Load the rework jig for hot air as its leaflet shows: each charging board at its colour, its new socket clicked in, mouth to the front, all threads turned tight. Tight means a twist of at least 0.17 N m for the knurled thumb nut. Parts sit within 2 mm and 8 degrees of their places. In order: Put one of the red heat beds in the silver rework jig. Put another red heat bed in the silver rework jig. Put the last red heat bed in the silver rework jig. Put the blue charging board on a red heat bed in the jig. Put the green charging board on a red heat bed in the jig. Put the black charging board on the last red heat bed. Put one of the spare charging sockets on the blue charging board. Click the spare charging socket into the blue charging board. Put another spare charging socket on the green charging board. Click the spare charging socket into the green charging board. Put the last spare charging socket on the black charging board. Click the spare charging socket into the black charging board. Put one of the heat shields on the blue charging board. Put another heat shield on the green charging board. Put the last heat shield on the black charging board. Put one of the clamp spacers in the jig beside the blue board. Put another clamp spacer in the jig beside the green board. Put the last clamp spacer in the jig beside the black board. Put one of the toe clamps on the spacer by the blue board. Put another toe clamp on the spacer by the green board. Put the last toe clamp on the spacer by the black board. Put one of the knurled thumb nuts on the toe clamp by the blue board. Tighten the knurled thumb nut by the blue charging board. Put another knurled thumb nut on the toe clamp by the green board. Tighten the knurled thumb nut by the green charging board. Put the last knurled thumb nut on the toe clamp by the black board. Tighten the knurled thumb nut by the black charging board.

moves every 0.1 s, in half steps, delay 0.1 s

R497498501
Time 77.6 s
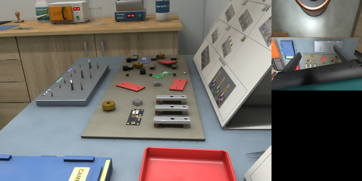C523 R437493377500600500487500599110

R506498506500502500500
R518498513500506500500
R545504530498514499500
R574512548497524498460
R603528566495538497460
R620542576495548497460
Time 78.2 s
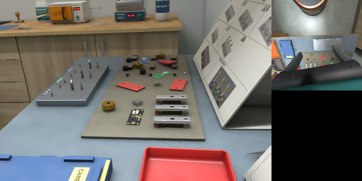C523 R443494381500600499494501600090

R628560581494558494467
R630574582494562494500
R629590584495566492500
R630602582495566492500
R632608583495566490500
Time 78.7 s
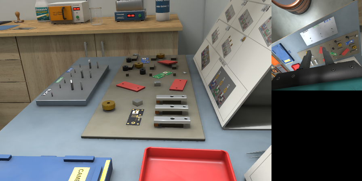C523 R470507397502600494534505594037

R632610583495566490500
R632610583495566490500
R630610582496566488500
R628606581496560488500
R625596579497552489500
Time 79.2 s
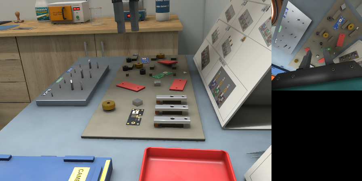C523 R498531415504599489575505566037

R610582570498540492500
R587568553500530493500
R555548536500518496500
R526530518
R510514506
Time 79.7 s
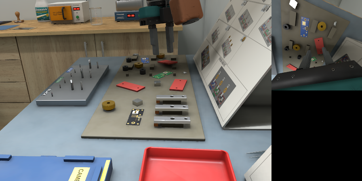C523 R520548429506599485591501542037

hold
hold
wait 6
R497496498
hold
hold
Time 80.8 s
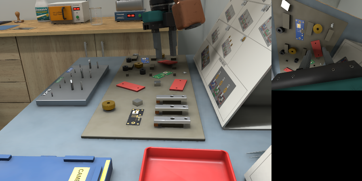C523 R521551430506599486591500541037

R498496496
hold
hold
hold
R500498500
R502500501500502500500
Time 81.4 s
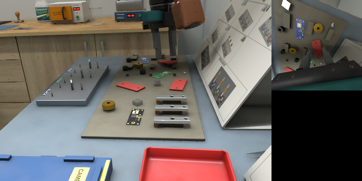C523 R521550430506599486591500541037

R503508499
R502516497
R500520496
R500518496
hold
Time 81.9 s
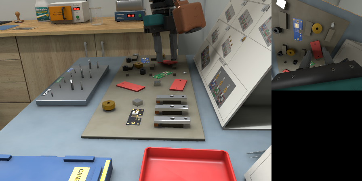C523 R522553430506599485592500540037

hold
hold
R498498499500500500497
hold
R498498499500500500496
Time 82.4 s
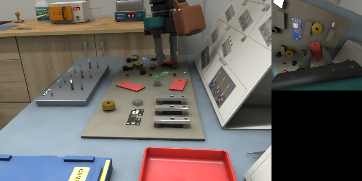C523 R522555429506599485592501540034

hold
R498496499501500498497
hold
R498496499500500500497
hold
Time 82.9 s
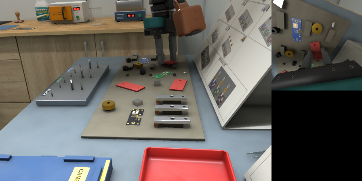C523 R522555429506599486592500540030

R498498499500500500497
hold
hold
hold
R498486499500500500495
R496472500
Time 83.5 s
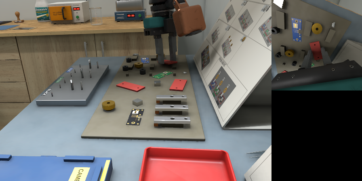C523 R522555429506599486592500540030

R485452498500502500504
R468440495503506499500
R434446490504514500500
R402460487507520500500
R372478482509528501500
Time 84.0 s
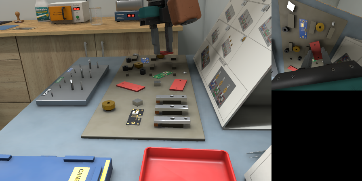C523 R518546429506599486593500537029

R357488480512532500500
R348496479511536502500
R347498478512536503500
R346498480512536503500
R348498479511536505500
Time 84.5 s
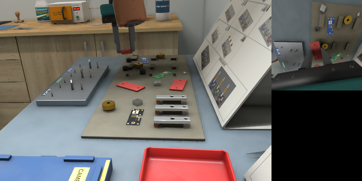C523 R489544425504600493599498514029

R359500481510532504500
R377508483507528504500
R409520488505520503500
R440530491503512502500
R470530496
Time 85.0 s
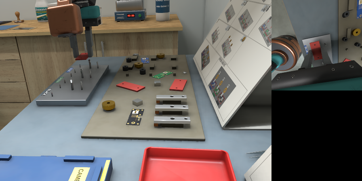C523 R461545421501600499600499491029

R488524497
R496512500
hold
hold
hold
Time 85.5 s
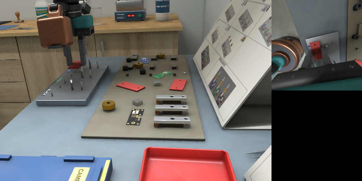C523 R457551421500600500599500489029

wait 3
R498498499
R498500499
R498506499
R500512500
R498516499
R498516499
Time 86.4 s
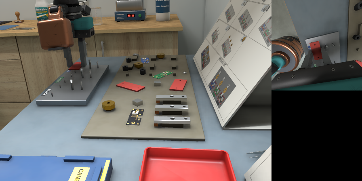C523 R457552421500600500599500489029

hold
hold
hold
R500498500500500500510
R500498500500500500504
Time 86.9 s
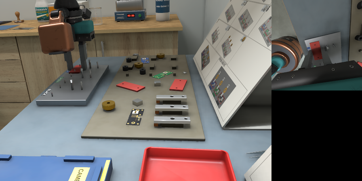C523 R457554421500600500599500489029

hold
hold
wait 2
R498488499
R498476499
R502456497
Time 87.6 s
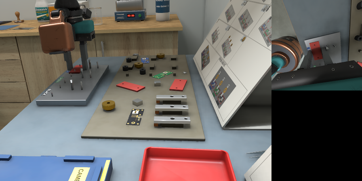C523 R458553421500600500599500489033

R510446492
R533452480500504500500
R558466467500506500504
R589484451500508500500
R609492440500510500500
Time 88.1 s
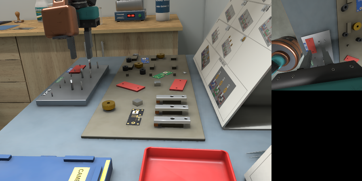C523 R464545417500600500599500487037

R622496434500512500500
R626498432500514500500
R627498430500516500500
R627498430500516500500
R627498430499516497500
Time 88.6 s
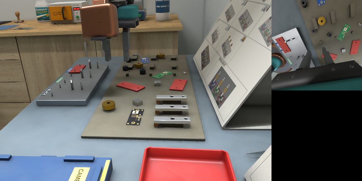C523 R490544404499600500598501478037

R626502432499514497500
R624510433499512497500
R615520439500512500500
R594532450500510500500
R567538464
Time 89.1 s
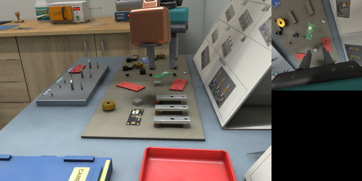C523 R516547390499600500595501469037

R537532478
R515522491
R503510499
R499504502
hold
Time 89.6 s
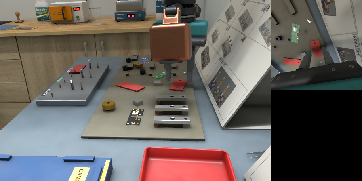C523 R523553386500600500594500467037

hold
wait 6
R498496503
hold
hold
hold
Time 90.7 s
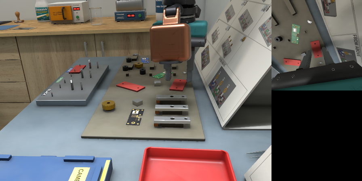C523 R523553387500600500594500467037

hold
R497504501500502500500
R497510501
R497516501
R497514501
R497510501
hold
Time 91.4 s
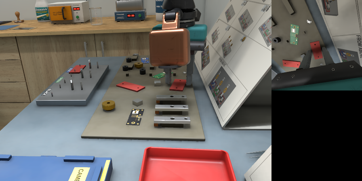C523 R523555387500600500594500466037

hold
hold
R498496499498500499497
hold
R499496502500500500496
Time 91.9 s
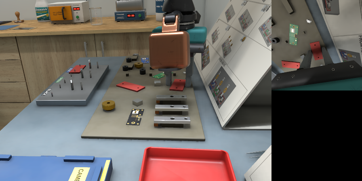C523 R523556387500600500594500466034

R499498502
R499498502500500500497
hold
R497498501500500500497
hold
R498498499500500500497
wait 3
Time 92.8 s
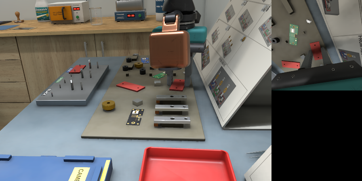C523 R523556387500600500594500466030

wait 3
R496488500500500500495
R487476502
R465454507500496500504
R439438514500494500500
R405438521500490500500
R380452527500488500500
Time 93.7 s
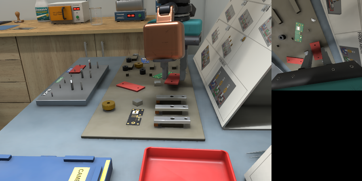C523 R519550387500600500595500468029

R362472530500486500500
R355486530500486500500
R352494531500484500500
R351498533500484500500
R351498533500484500500
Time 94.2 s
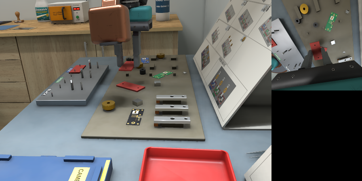C523 R492544393500600500597500477029

R354498532499486502500
R366500528499486502500
R384506525501488503500
R414518518
R445530513502494501500
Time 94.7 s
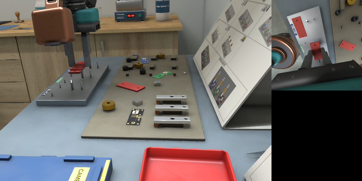C523 R462545399500600500599500487029

R472530507
R489524503
hold
R498504499
hold
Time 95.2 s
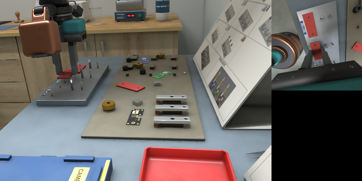C523 R455550401500600500599500490029

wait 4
R498502499
R498506499
R497510501
R497514501
R497512501
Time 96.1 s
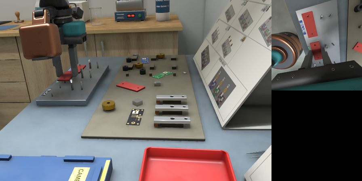C523 R455552401500600500599500490029

R498510499
hold
hold
hold
R498500499500500500510
R498500499500500500504
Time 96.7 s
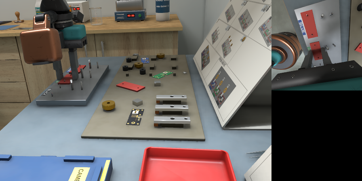C523 R455554401500600500599500490029

hold
hold
hold
hold
R499486502
R500474500
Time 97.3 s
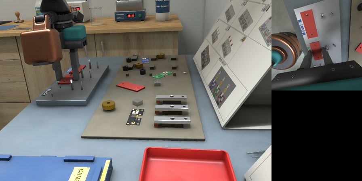C523 R455554401500600500599500490033

R504454498500498500500
R513446494500490500500
R539452486500470500500
R569470476500448500504
R605486463500426500500
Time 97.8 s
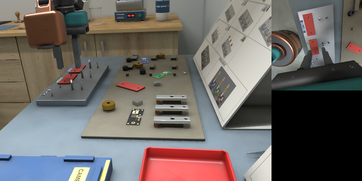C523 R459545400500600500600500499033

R628496456500414500500
R640506452501406498500
R637516453499408497500
R614530460499420497500
R584538470499438497500
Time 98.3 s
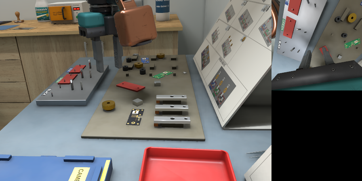C523 R486546391499600500581500559037

R548536483501462498500
R522526490
R507514497
hold
R499500502498500499500
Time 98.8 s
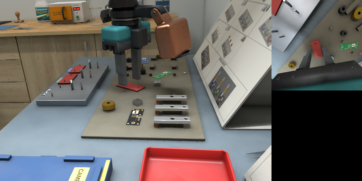C523 R495553387500600501566500575037

hold
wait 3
R497498501
R497500501500498500500
R499506502
R499512502
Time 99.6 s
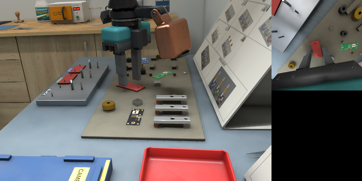C523 R495553388500600500565500576037

R499514502
R497512501
hold
R498502499
hold
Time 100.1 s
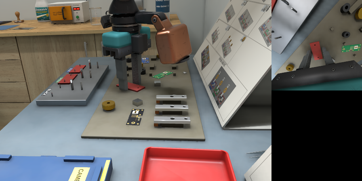C523 R495556388500600500565500576037

R498498499500500500497
hold
R497498501500500500496
hold
R499498502500500500497
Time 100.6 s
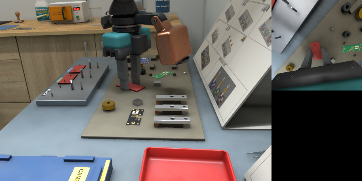C523 R495556388500600500565500576030

hold
R499496502500500500497
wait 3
R496488500501502498495
R489476498501506498500
R468454495500522500504
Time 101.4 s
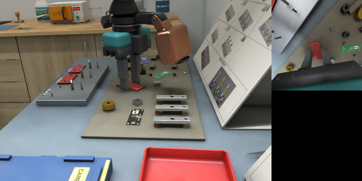C523 R495555388500600500565500576030

R442440490500540500500
R408442486500560500500
R379452482500574500500
R363472479499584502500
R358486479501586503500
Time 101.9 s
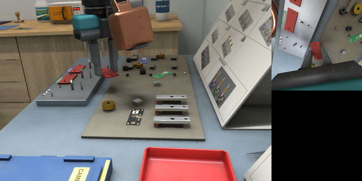C523 R479545385501600500588499547029

R369500480501582503500
R386510484501574503500
R418522487499554502500
R449530492499536502500
R474530496
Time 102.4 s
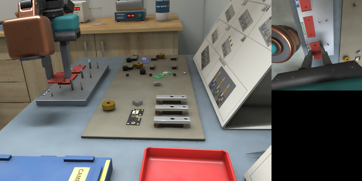C523 R455547381500600501600500495029

R488522500
R496510500
R497504501
hold
hold
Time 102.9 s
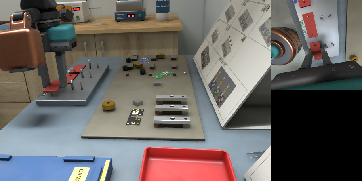C523 R453551381500600500600500491029

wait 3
R498500499500502500500
R498504499
R497510501
R497514501
R499514502
R500510500
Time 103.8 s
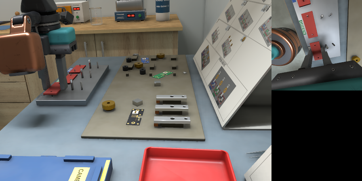C523 R453552381500600500599501490029

hold
hold
hold
R497498501500500500510
R497498501500500500505
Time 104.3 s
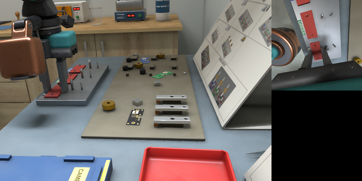C523 R453554381500600500599500490029

hold
hold
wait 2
R498488499
R499474502
R503456507
